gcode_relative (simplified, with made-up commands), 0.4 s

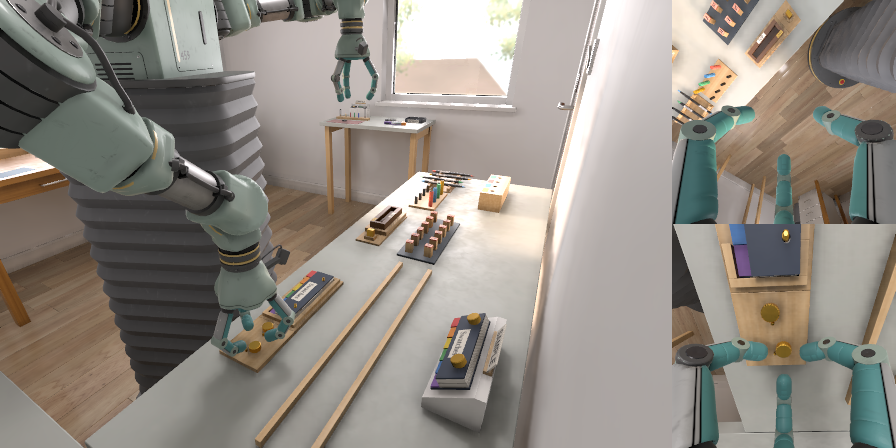R 284 -334 33, 0 0 -100, 56 -83 0, 38, tips 0 -28 133, 23 14 133, -23 13 133. L 405 281 354, 0 0 -100, -62 -78 -1, 75, tips 0 46 146, 39 -23 146, -39 -23 146. Base. Camera 485 -775 460, -12 90 -43, 99 12 -3

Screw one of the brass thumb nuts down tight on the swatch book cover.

T1 G91 G1 X-0.6 Y0.6 Z-16.5 A0.0 B0.0 C0.0 S29.4
T1 M100 (thumb) 0.0 3.4 0.6
T1 M100 (index) -2.8 -2.6 0.3
T1 M100 (middle) 0.7 0.3 -0.1
T2 G91 G1 X0.0 Y0.0 Z0.0 A0.0 B0.0 C0.0 S74.6
